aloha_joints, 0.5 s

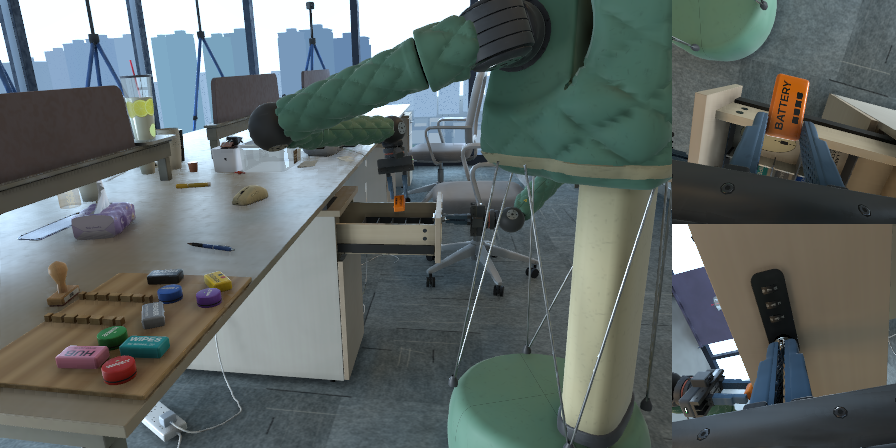R joints 3 63 -71 115 -102 -49 47, 450 -250 605, 87 49 0, 0 0 -100, 4. L joints 70 27 -98 118 76 -88 34, 507 -29 735, -17 8 -98, 86 51 -10, 33. Torso joints 637. Base. Camera -412 1295 1140, 64 -71 -29, -75 -66 -5
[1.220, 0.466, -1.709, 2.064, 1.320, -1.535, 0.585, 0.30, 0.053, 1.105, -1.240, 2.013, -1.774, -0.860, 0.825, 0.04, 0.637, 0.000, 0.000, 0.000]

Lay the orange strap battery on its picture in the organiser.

[1.188, 0.184, -1.672, 1.774, 1.298, -1.474, 0.563, 0.00, 0.052, 1.106, -1.240, 2.013, -1.774, -0.861, 0.827, 0.00, 0.636, 0.000, 0.000, 0.000]
